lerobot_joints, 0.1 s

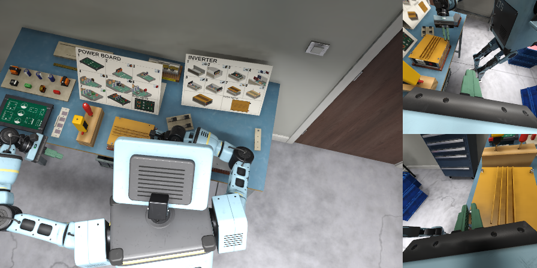R joints 78 26 -73 98 -89 46 -38, 457 67 90, -3 82 -57, 100 4 1, 8. L joints 107 75 -82 81 -37 103 -96, 415 401 258, -29 -77 -58, -94 35 0, 0. Torso joints 449. Base. Camera -80 -42 1738, 33 -11 -94, -14 -99 6
{"right_j1.pos": 78.2, "right_j2.pos": 26.3, "right_j3.pos": -73.4, "right_j4.pos": 97.6, "right_j5.pos": -88.9, "right_j6.pos": 46.3, "right_j7.pos": -38.4, "right_grip.pos": 7, "left_j1.pos": 107.2, "left_j2.pos": 74.7, "left_j3.pos": -82.4, "left_j4.pos": 81.2, "left_j5.pos": -37.0, "left_j6.pos": 103.5, "left_j7.pos": -95.7, "left_grip.pos": 0, "t1.pos": 449.2, "forward.pos": 0.0, "left.pos": 0.0, "turn_left.pos": 0.0}

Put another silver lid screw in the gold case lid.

{"right_j1.pos": 78.2, "right_j2.pos": 26.3, "right_j3.pos": -73.4, "right_j4.pos": 97.5, "right_j5.pos": -88.9, "right_j6.pos": 46.3, "right_j7.pos": -38.4, "right_grip.pos": 0, "left_j1.pos": 107.2, "left_j2.pos": 74.7, "left_j3.pos": -82.4, "left_j4.pos": 81.2, "left_j5.pos": -37.0, "left_j6.pos": 103.5, "left_j7.pos": -95.7, "left_grip.pos": 0, "t1.pos": 449.2, "forward.pos": 0.2, "left.pos": -0.1, "turn_left.pos": 0.0}
